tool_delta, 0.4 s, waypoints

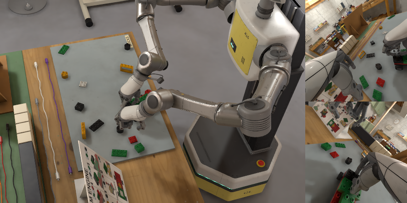R -42 1449 1199, -2 100 -3, -77 -3 -64, 7, tips 17 35 120, 18 66 122, 7 48 68, -11 47 60. L -37 1355 1018, 0 100 0, 99 1 -15, 34, tips 14 -16 126, 17 -86 127, 7 -47 80, -11 -44 71. Base. Camera 1518, 3 76 65, 100 -4 0

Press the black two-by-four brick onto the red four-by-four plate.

R500499501500499501494t500509500i501492498m500500501r500500500 L498498501500500500499t500500500m500500500r500500500 B500500500
